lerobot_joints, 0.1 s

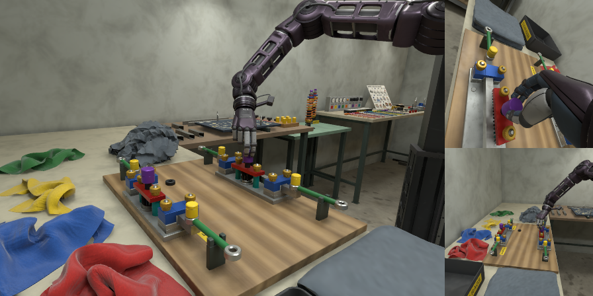R joints 53 112 -110 81 -2 44 67, 176 -565 123, -1 1 -100, 93 37 0, 20, tips 14 21 104, 21 53 105, 5 54 105, -8 36 48, -19 35 43. Torso joints 729. Base. Camera 877 -339 319, -89 -39 -25, -41 91 3
{"j1.pos": 52.7, "j2.pos": 112.3, "j3.pos": -109.8, "j4.pos": 80.8, "j5.pos": -2.0, "j6.pos": 43.6, "j7.pos": 67.0, "grip.pos": 24, "thumb_x.pos": 13.7, "thumb_y.pos": 21.3, "thumb_z.pos": 104.4, "index_x.pos": 20.9, "index_y.pos": 52.9, "index_z.pos": 105.5, "middle_x.pos": 5.1, "middle_y.pos": 54.1, "middle_z.pos": 104.9, "ring_x.pos": -8.2, "ring_y.pos": 35.8, "ring_z.pos": 47.6, "little_x.pos": -18.6, "little_y.pos": 34.9, "little_z.pos": 43.3, "t1.pos": 729.4, "forward.pos": 0.0, "left.pos": 0.0, "turn_left.pos": 0.0}

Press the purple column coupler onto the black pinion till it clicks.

{"j1.pos": 53.0, "j2.pos": 113.2, "j3.pos": -110.7, "j4.pos": 82.8, "j5.pos": 0.0, "j6.pos": 40.1, "j7.pos": 68.1, "grip.pos": 6, "thumb_x.pos": 17.3, "thumb_y.pos": 48.1, "thumb_z.pos": 94.3, "index_x.pos": 18.0, "index_y.pos": 39.8, "index_z.pos": 100.7, "middle_x.pos": 4.1, "middle_y.pos": 40.6, "middle_z.pos": 98.5, "ring_x.pos": -8.3, "ring_y.pos": 35.4, "ring_z.pos": 48.0, "little_x.pos": -18.5, "little_y.pos": 35.4, "little_z.pos": 43.0, "t1.pos": 729.2, "forward.pos": 0.0, "left.pos": 0.1, "turn_left.pos": 0.0}
